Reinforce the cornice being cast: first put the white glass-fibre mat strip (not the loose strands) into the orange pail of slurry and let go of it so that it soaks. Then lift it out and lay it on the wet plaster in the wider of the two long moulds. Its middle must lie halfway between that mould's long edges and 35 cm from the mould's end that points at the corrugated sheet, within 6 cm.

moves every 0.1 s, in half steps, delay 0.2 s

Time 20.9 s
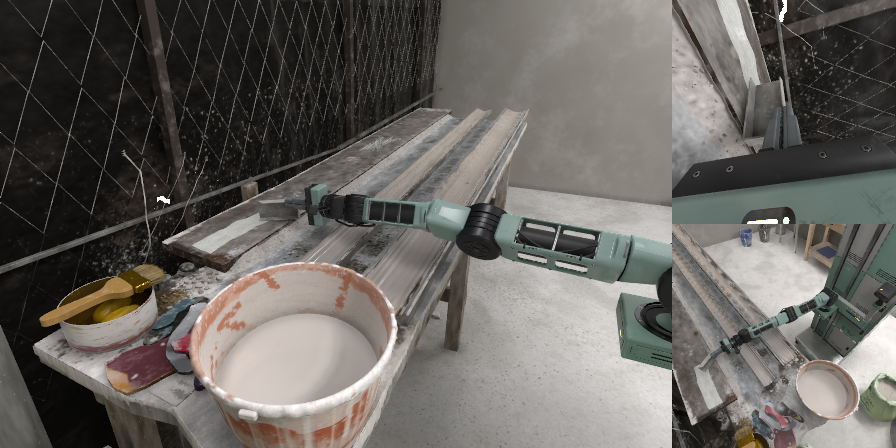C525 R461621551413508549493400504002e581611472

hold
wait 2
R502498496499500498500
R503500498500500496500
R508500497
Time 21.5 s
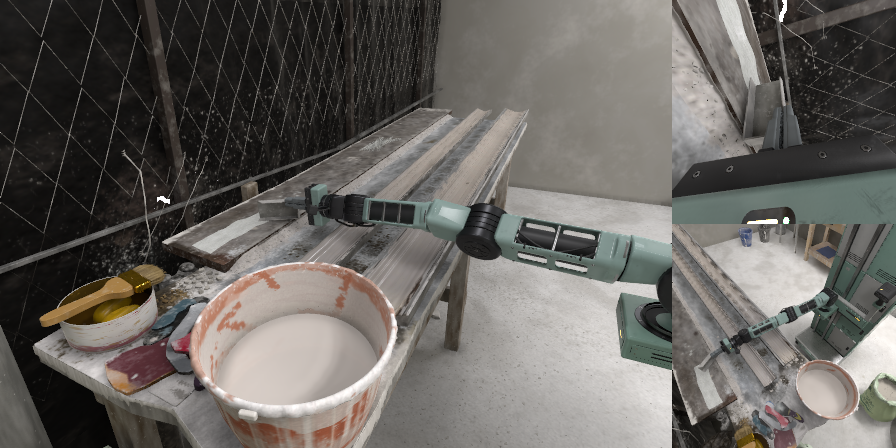C525 R461621551413508549493400504002e581611472

R511500495498498497500e493454481
R515500491498498497500e491440477
R519498488497496495500
R519498486
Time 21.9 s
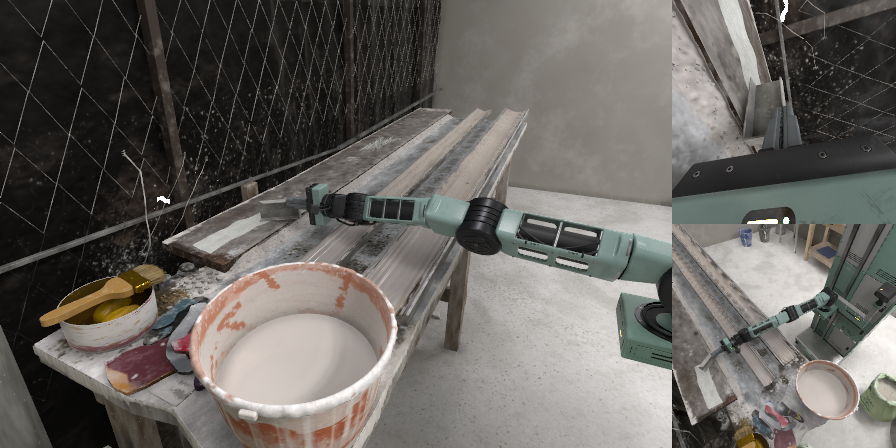C525 R462620550413509548492400505002e580606470

R519498488499496494500
R512500493
hold
R503502498499500498500
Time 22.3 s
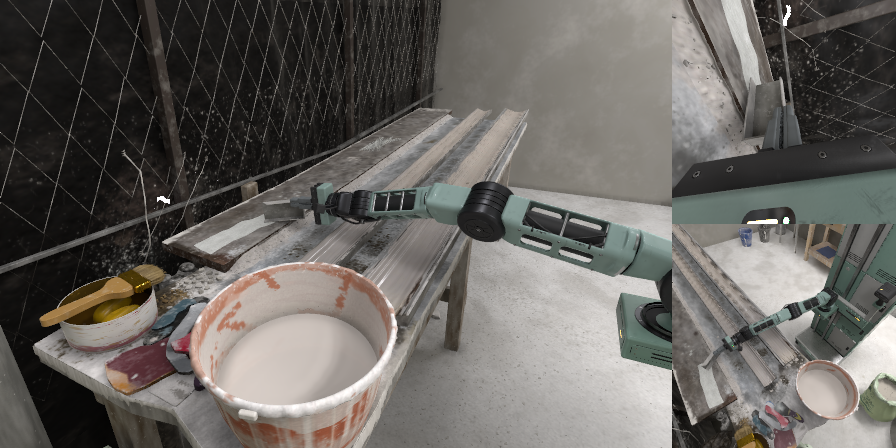C525 R465620548412511546490401505002e579596466

hold
hold
hold
R510498494499498494500
R521496489497496492500
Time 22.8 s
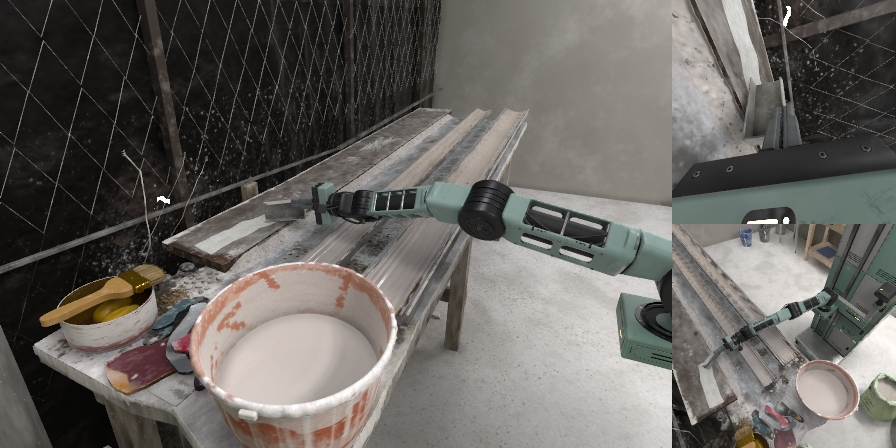C525 R466620548412511546491401505002e579595465

R531494485496494490500
R533494482495492492500
R536494482495490492500
R536494482496490490500
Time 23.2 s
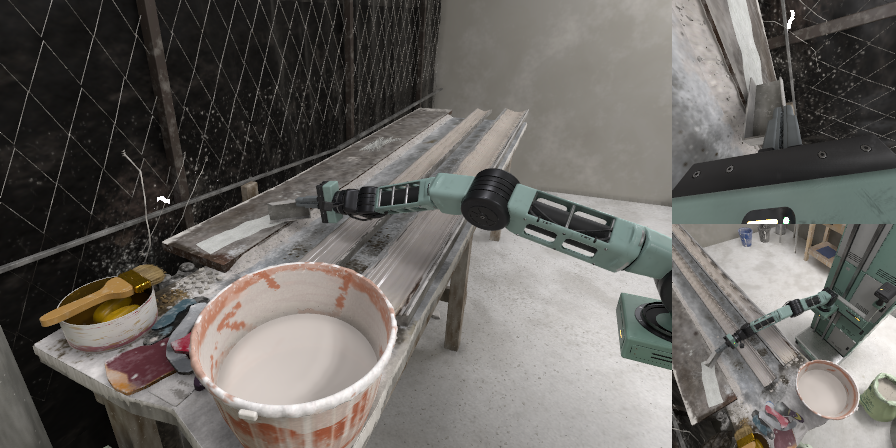C525 R470619547411515543487401506002e580588464

R531494485496492490500
R525494487496494490500
R516484492496496490500
R510472494497500488500
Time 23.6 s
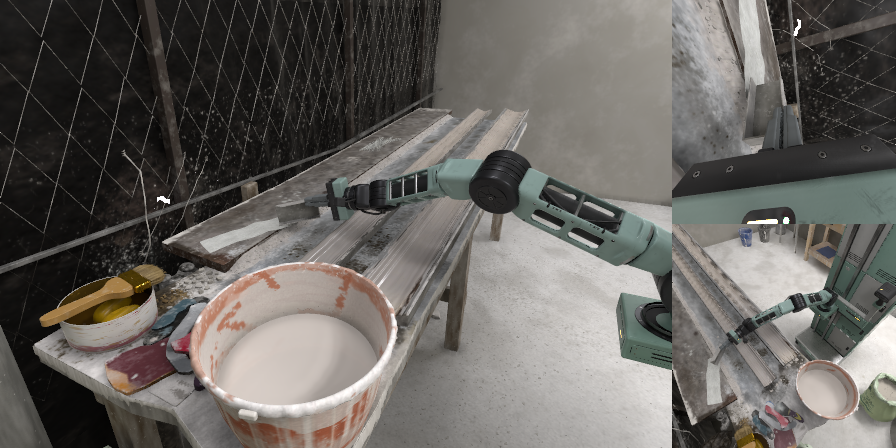C525 R477618543409520537481402508002e583578462

R509462492497500488500
R511460488496500490500
R510474494496500493500
hold
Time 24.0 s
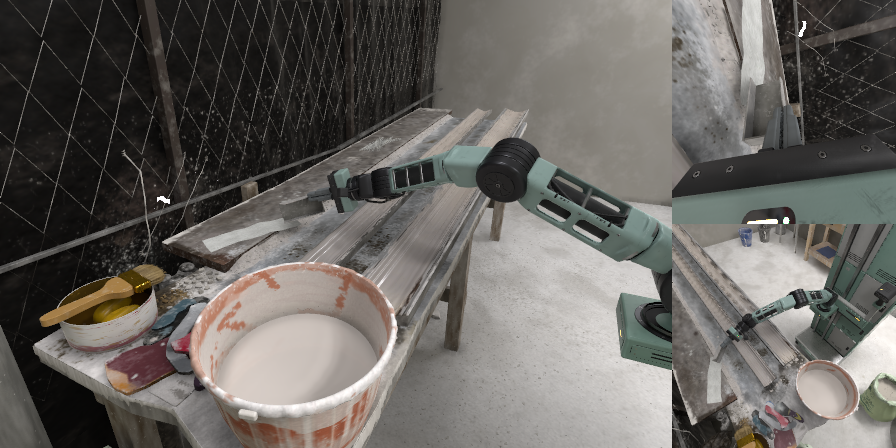C525 R479613542411528535473404510002e586571461

hold
hold
R501496497
hold
R500496496
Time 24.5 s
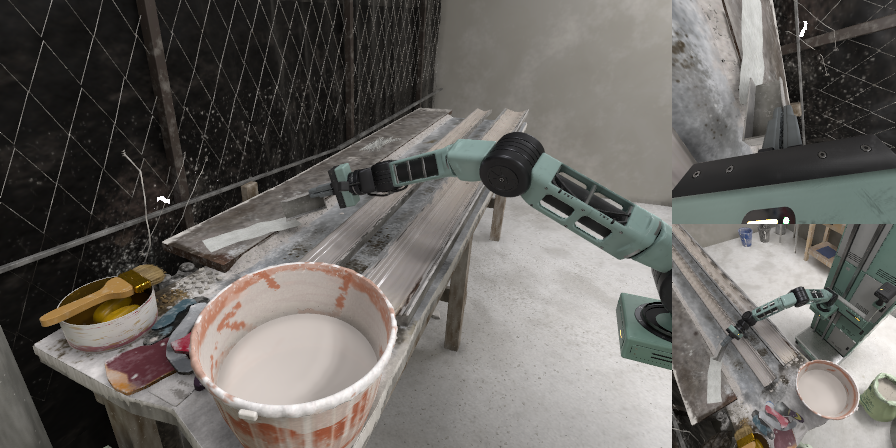C525 R480611542412531535471405512002e587568461

hold
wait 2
R472498482503500505500
R441500466505498511500
R414504452507498515500
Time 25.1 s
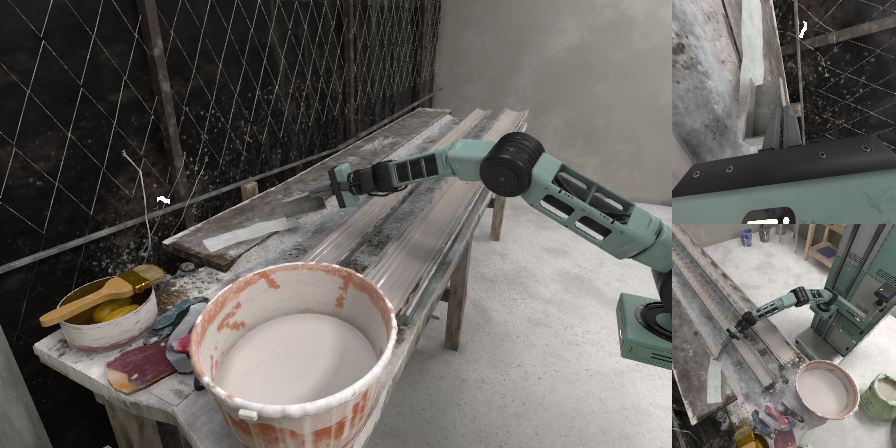C525 R480611541412531535471405512002e587568461

R409504453508500516500
R410508450506500517500
R418512455506500517500
R429516462507502515500
